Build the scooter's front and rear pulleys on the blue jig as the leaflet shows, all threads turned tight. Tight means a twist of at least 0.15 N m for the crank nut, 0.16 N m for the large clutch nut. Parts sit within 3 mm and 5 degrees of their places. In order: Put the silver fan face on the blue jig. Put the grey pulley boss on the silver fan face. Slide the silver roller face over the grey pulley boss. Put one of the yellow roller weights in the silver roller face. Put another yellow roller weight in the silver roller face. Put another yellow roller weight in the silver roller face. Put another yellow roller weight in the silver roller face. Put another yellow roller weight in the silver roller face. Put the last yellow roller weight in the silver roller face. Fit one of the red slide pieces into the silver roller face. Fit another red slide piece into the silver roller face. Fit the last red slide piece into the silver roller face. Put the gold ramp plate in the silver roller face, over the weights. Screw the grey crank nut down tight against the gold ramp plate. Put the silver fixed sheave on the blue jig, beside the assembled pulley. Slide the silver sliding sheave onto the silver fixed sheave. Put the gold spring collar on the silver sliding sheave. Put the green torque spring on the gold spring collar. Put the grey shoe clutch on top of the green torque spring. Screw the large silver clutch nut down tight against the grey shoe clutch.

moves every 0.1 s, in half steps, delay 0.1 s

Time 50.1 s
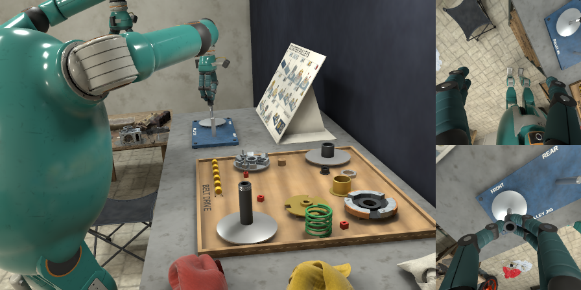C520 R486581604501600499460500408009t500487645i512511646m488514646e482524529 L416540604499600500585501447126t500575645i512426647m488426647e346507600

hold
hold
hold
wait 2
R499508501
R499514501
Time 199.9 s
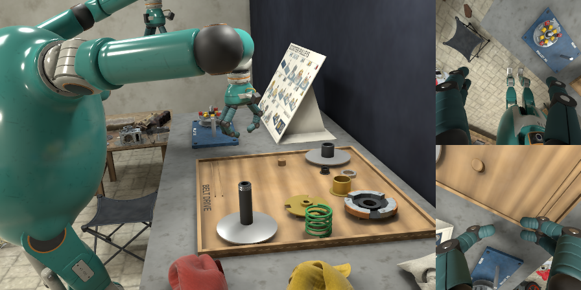C520 R510590511500600501417501444037t500470632i512524630m488525630e497522439 L443540617499600500565501424126t500575645i512426647m488426647e375507633

R540508400500518500500t500504497i500502501m500502501
R540508400499518501500
R542506400497518500500
R541504401499518499500
R540504400500520500500
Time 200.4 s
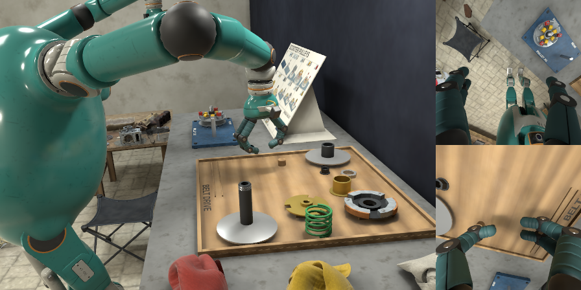C520 R521592483500600501408500460036t500473630i512526631m488526631e485512423 L443540617499600500565501424126t500575645i512426647m488426647e375507633

R540502400500520500500
R540502400500518500500
R541502398499518501500
R540502400497518500500
R536508404497518500500
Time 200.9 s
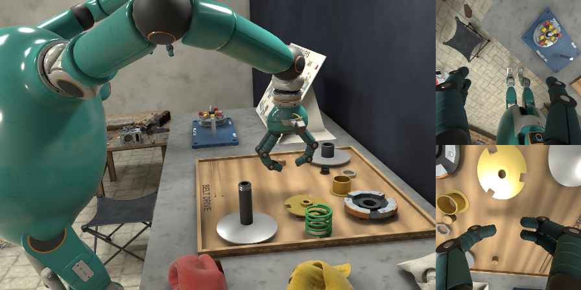C520 R532593455499600501403499478036t500473630i512526631m488526631e477504416 L443540617499600500565501424126t500575645i512426647m488426647e375507633

R532516414500516500500
R522528444500512500500
R511538474499508499500
R504534493
R500522497
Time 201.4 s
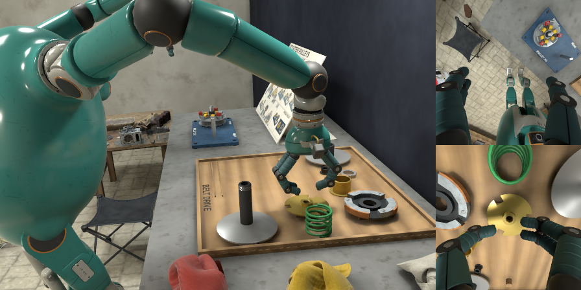C520 R538600440499600500401499489036t500473630i512526631m488526631e477505416 L443540617499600500565501424126t500575645i512426647m488426647e375507633

R500510500
hold
hold
hold
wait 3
R500512500
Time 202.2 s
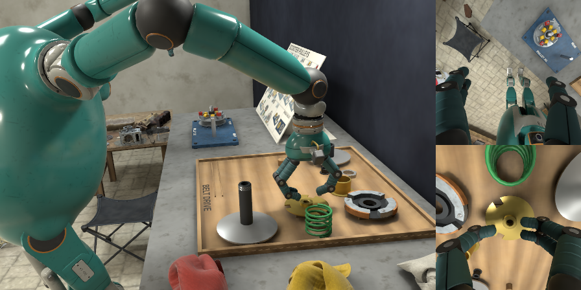C520 R538602439499600500401499489036t500473630i512526631m488526631e477506416 L443540617499600500565501424126t500575645i512426647m488426647e375507633

R500524500
R500526500
R500518500
hold
R497502500
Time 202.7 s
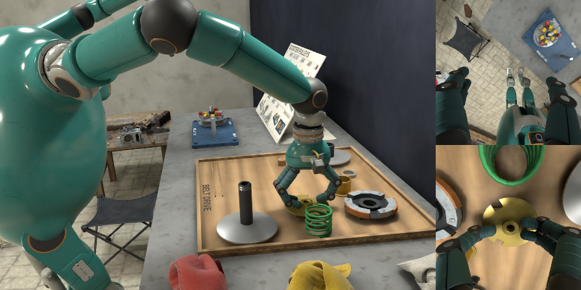C520 R538606440499600500401499489036t500473630i512526631m488526631e479509416 L443540617499600500565501424126t500575645i512426647m488426647e375507633

hold
R500500500
Rt500504500i500496500m500496500
Rt500505500i500495500m500495500
Ri500495500m500495500
Rt500503500i500495500m500495500
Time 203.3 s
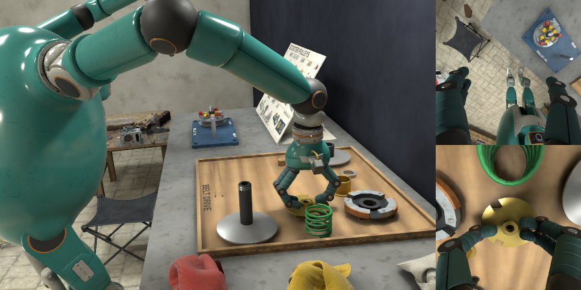C520 R538606440499600500401499489031t500475630i512523631m488524631e479509416 L443540617499600500565501424126t500575645i512426647m488426647e375507633

Rt500502500i500495500m500495500
Rt500502500i500495500m500495500
Rt500503500i500495500m500495500
Rt500504500i500501500m500495500
Rt500504500i500502500m500495500
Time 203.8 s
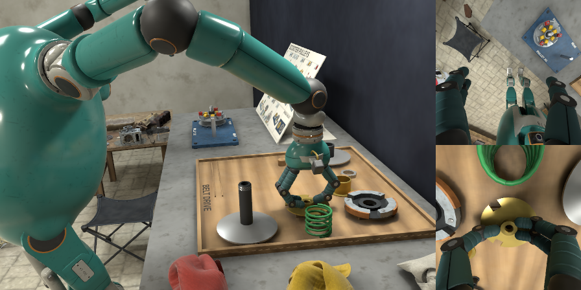C520 R538606440499600500401499489020t500479630i512517631m488517631e479509416 L443540617499600500565501424126t500575645i512426647m488426647e375507633

Rt500500499i500498499m500499499
Rt500503498i500495499m500497498
Rt500503497i500495498
Ri500497499
Rt500504498i500497499m500497498
Ri500496499m500496498
Ri500496498
Rt500506498i500494498m500495498
R500498500500498500500m500494498
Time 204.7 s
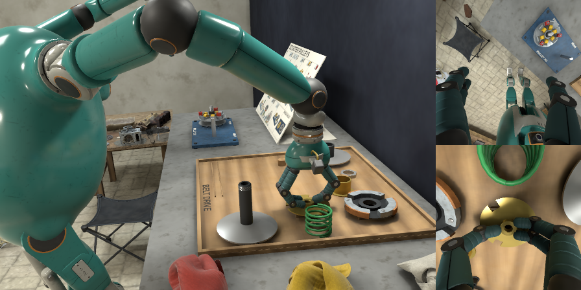C520 R538606440499600500401499489017t500481629i512515630m488515631e479509416 L443540617499600500565501424126t500575645i512426647m488426647e375507633

R499482504500496500500
R496464513500492500500t500506497m500494497
R487464540500482500500i500494497
R478472570501472501500t500507497i500493497
R474482588501466501500i500493496m500493496
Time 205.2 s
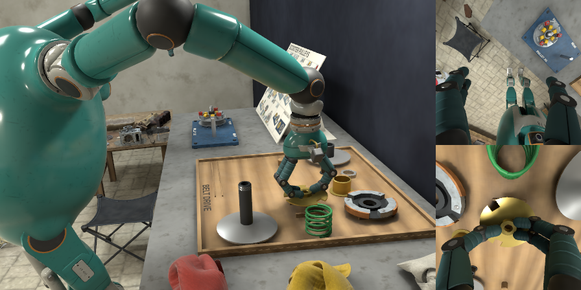C520 R537601444499600500402499481016t500481629i512515631m488515631e477506416 L443540617499600500565501424126t500575645i512426647m488426647e375507633

R470490596500466500500
R469494597500466500500
R469496597501464501500
R469494597501464501500
R469494597500464500500e532524530
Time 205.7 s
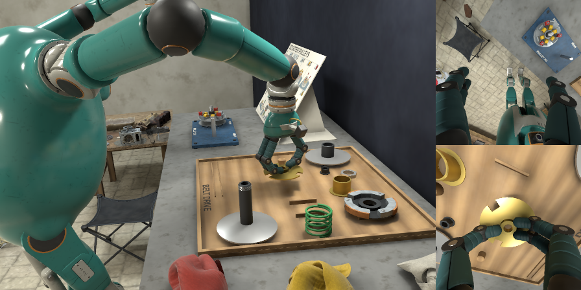C520 R529598470499600500413499450016t500481629i512515631m488514631e482510419 L443540617499600500565501424126t500575645i512426647m488426647e375507633

R469492597500464500500
R467490599501466501500
R467488596503466500500
R469490594501464499500
R469488597500464500500
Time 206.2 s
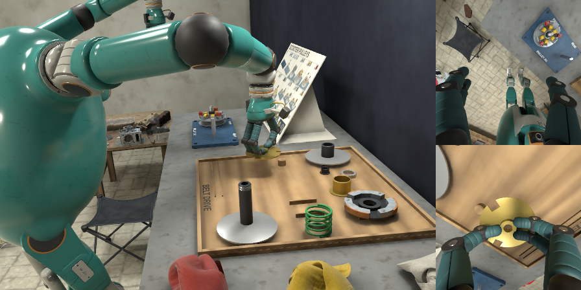C520 R519595499499600501438500422016t500481629i512515631m488514631e494520432 L443540617499600500565501424126t500575645i512426647m488426647e375507633

R469488597500466500500
R470488596500466500500e532522574
R469488594500464500500
R469486594501464499500
R467488596500464500500
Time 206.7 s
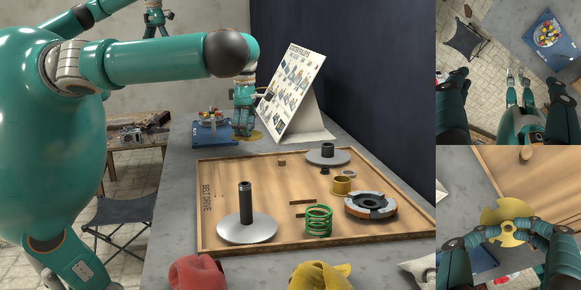C520 R512592523499600500465500406016t500481629i512515631m488514631e501526449 L443540617499600501565501424126t500575645i512426647m488426647e375507633

R469486597500466500500
R469486597501466499500
R467486596501464499500
R467488596500464500500
R470488596500464500500
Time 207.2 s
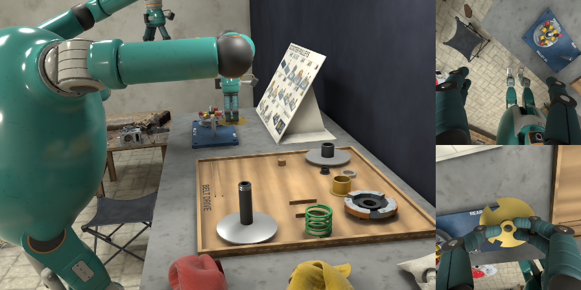C520 R503588550500600500498500400016t500481629i512515631m488514631e504530475 L443540617499600500565501424126t500575645i512426647m488426647e375507633

R470488596500464500500
R469488594501466499500
R469486594501466499500
R470486596500464500500
R470488596500464500500
